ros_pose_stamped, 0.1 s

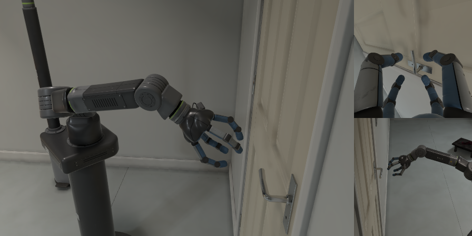R 138 -727 1083, 53 -61 -59, -31 -79 53, 65, tips 0 -41 146, 41 0 147, 0 41 147, -41 0 147. Camera -392 -1173 1503, 56 71 -43, 78 -63 -1
pose: {position: {x: 0.1375, y: -0.7271, z: 1.0827}, orientation: {x: 0.890, y: -0.061, z: 0.321, w: 0.318}}
gripper: {position: 0.0653}
thumb: {thumb_x: 0.0000, thumb_y: -0.0408, thumb_z: 0.1463}
index: {index_x: 0.0406, index_y: 0.0000, index_z: 0.1466}
middle: {middle_x: 0.0000, middle_y: 0.0406, middle_z: 0.1466}
ring: {ring_x: -0.0406, ring_y: 0.0000, ring_z: 0.1465}

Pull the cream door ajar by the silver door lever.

pose: {position: {x: 0.1331, y: -0.7706, z: 1.0621}, orientation: {x: 0.886, y: -0.006, z: 0.326, w: 0.331}}
gripper: {position: 0.0656}
thumb: {thumb_x: 0.0000, thumb_y: -0.0403, thumb_z: 0.1460}
index: {index_x: 0.0410, index_y: 0.0000, index_z: 0.1466}
middle: {middle_x: 0.0000, middle_y: 0.0410, middle_z: 0.1466}
ring: {ring_x: -0.0410, ring_y: 0.0000, ring_z: 0.1466}
